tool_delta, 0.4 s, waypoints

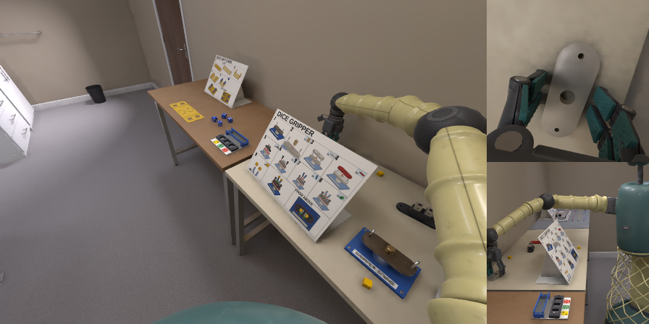R 441 587 835, 0 100 0, 89 0 45, 68. Base. Camera 607, 0 65 76, 100 0 0

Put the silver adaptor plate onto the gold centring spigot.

R500500501500500500475 B500500500
